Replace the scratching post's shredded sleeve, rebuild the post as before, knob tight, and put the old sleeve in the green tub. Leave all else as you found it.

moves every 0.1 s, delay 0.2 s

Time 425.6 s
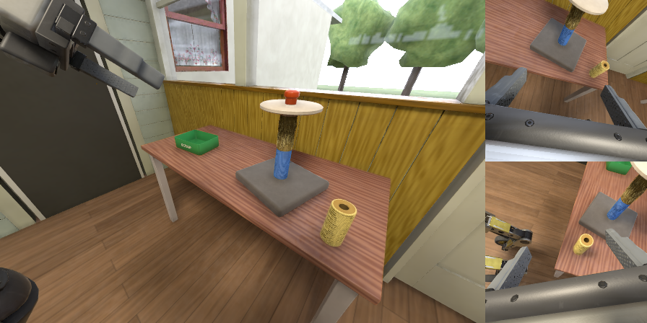C530 R578517286435563542526467591110e626534214 L462506322561561550573482434110e385529287 E526530

hold
E490507
E466523
E438541
E421552
E426549
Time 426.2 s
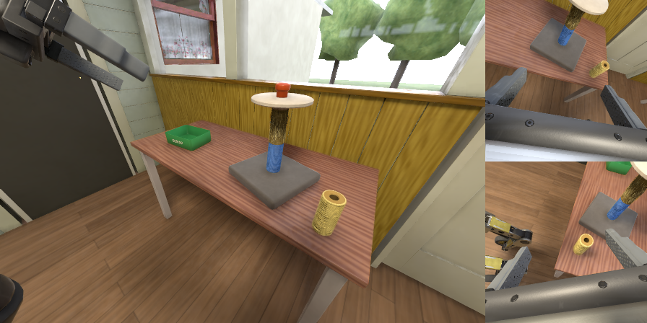C533 R573516293432563537519467593110e627533224 L455505320557561555578482439110e380528278 E521533

E450533
hold
hold
hold
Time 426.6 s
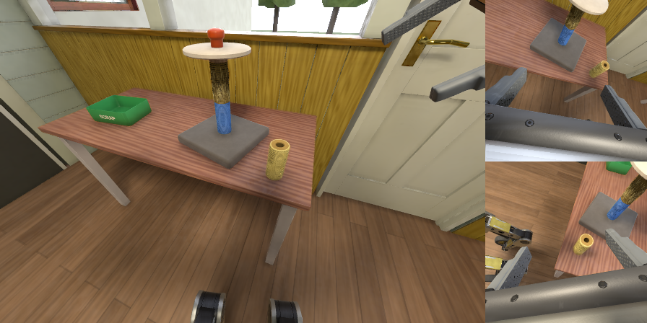C543 R553512312424563517493467594110e623529261 L432501305540561568591482463110e371524245 E505543

hold
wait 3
R500497500 L500497500e500497500
R500492500e500492500 L500492500e500492500
R500486500e500486500 L500487500e500487501
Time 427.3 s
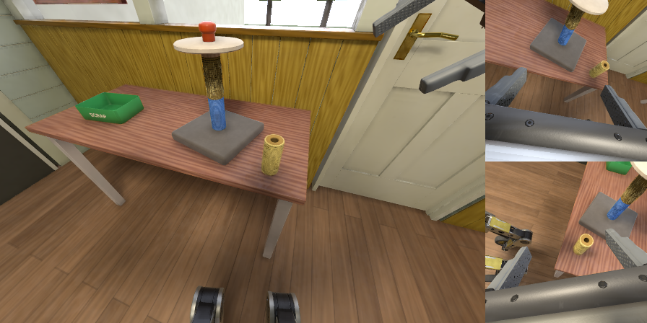C544 R550512314424563514490467594110e622529265 L429501303538561569592482466110e371524241 E503544

R500482500e500482500 L500482500e500482500
R500478500e499479501 L500477500e500475496
R500473500e498476503 L500473500e501469492
R500475500e499477502 L500475500e500474496
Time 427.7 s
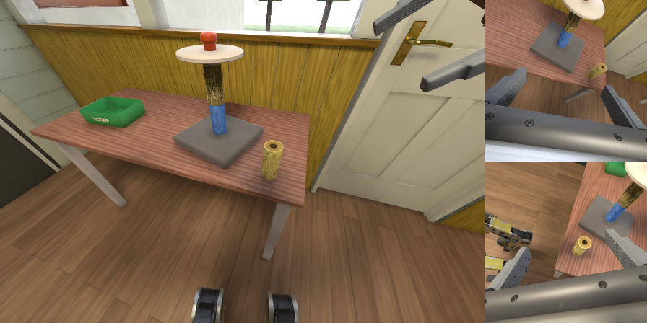C544 R550511314424563514490467594110e622530265 L429500303538561569592482466110e371525241 E503544

R500478500e500478500 L500478500e500478500
R500480500e501479499 L500479500e500480501
R500479500e500479499 L500479500e500479500
R500479500e500480500 L500479500e500479500
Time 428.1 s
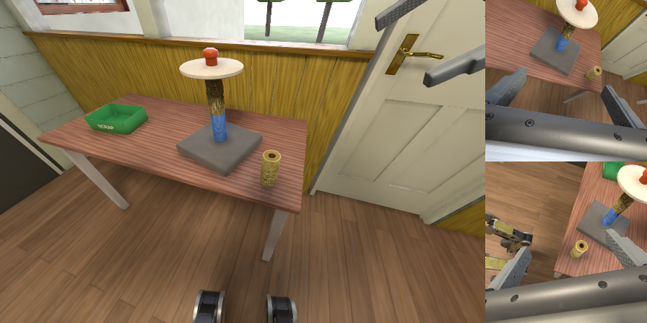C544 R550510314424563514490467594110e621529266 L429499303538561569592482466110e371523239 E503544

R500479500e500479500 L500479500e500479500
R500480500e500479500 L500479500e500479500
R500479500e500479499 L500479500e500479501
R500480500e500479499 L500480500e500480502
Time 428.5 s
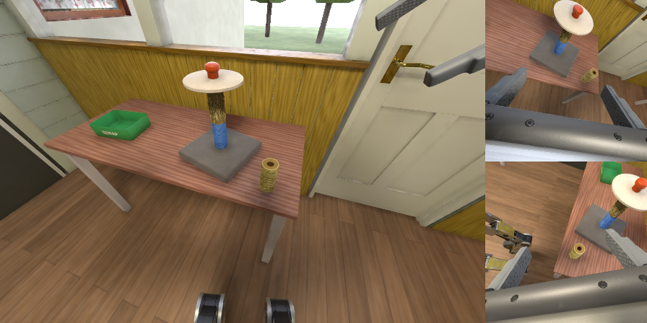C544 R550510314424563514490467594110e621529266 L429499303538561569592482466110e371522239 E503544

R500479500e500479500 L500479500e500479501
R500479500e500479500 L500479500e500479501
R500478500e500478500 L500478500e500479501
R500479500e501479499 L500479500e500480501
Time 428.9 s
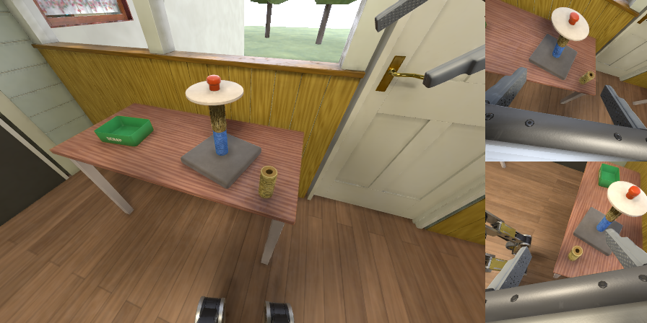C544 R550510314424563514490467594110e621529266 L429499303538561569592482466110e371523239 E503544

R500480500e500480499 L500480500e500480500
R500482500e501482499 L500482500e500483502
R500487500e502484497 L500487500e499490508
R500493500e502490497 L500493500e499496508
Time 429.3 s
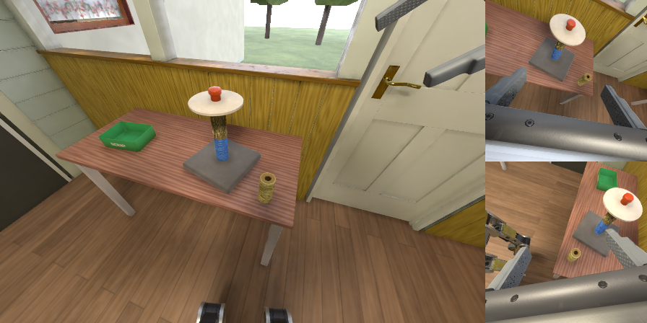C544 R550510314424563514490467594110e622528266 L429499303538561569592482466110e371521239 E503544

Le500498503
hold
R500499500
L500499500
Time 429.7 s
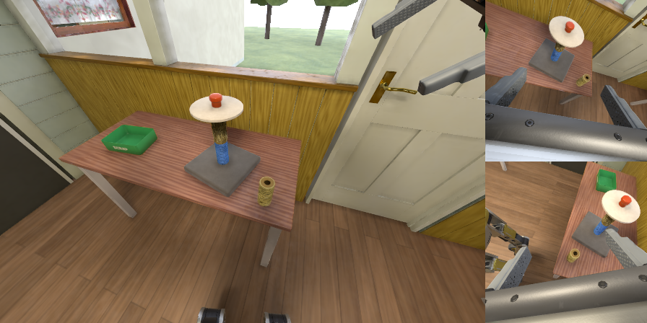C544 R550512314424563514490467594110e622529265 L429501303538561569592482466110e371525242 E503544

hold
B500500502
B500500508
B500500517
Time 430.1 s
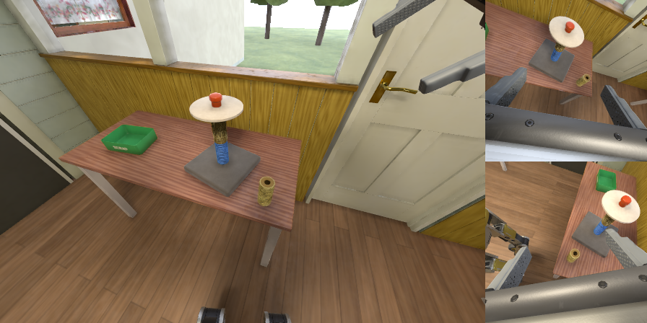C544 R550512314424563514490467594110e622529265 L429501303538561569592482466110e371524241 E503544

B500500528
L499500500 B500500538
R499500500 B500500547
B500500555
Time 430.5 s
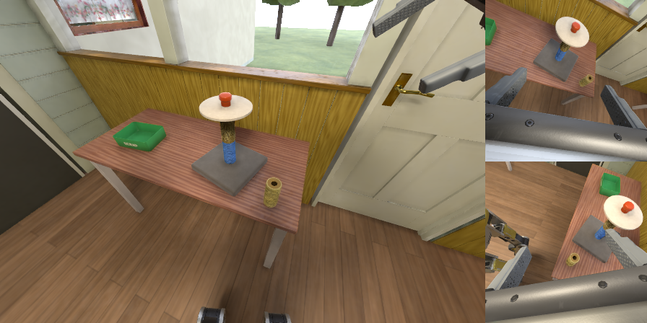C544 R550512314424563514490467594110e623529263 L429501303538561569592482466110e371524243 E503544

L499500499 B500500563
B500500569
B500500573
B500500576
